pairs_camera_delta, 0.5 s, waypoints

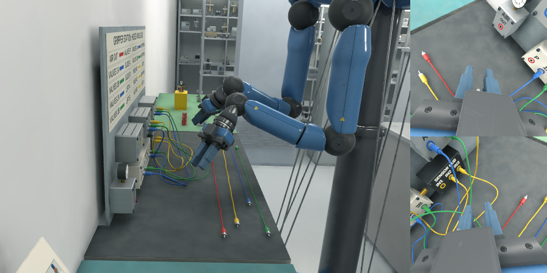R -28 -64 1450, -57 52 64, 65 -19 73, 23. L -18 78 1079, -53 80 -28, -71 -24 66, 23. Base. Camera 529, 5 -96 -29

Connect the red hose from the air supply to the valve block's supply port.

R: position x=+46 y=+30 z=+125 rotation rx=-1.4 ry=+29.3 rz=+8.9 | L: position x=+56 y=+75 z=-105 rotation rx=+1.5 ry=-31.8 rz=-9.7 | base forward=+0 left=+0 turn_left=+0.0
